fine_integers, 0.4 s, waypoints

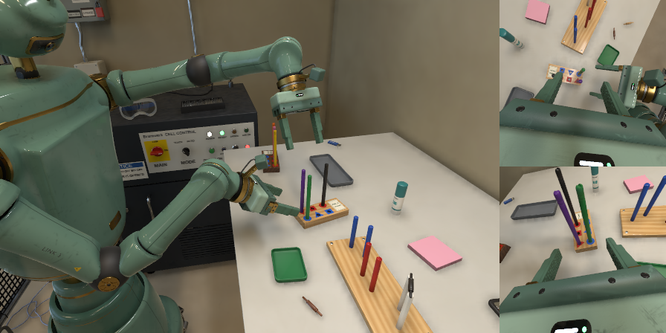R 613 -9 85, 78 32 -54, 38 -92 0, 82. L 662 35 228, 18 -46 -87, -92 -39 1, 70. Camera 560 -578 513, -5 87 -49, 100 2 -5
61320,-855,8529,-25496,-5107,-14005,8152,66189,3513,22779,23251,-15324,6035,7020

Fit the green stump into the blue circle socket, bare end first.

60814,-1003,9792,-25506,-5120,-13971,8152,66197,3479,22694,23237,-15329,5996,7020
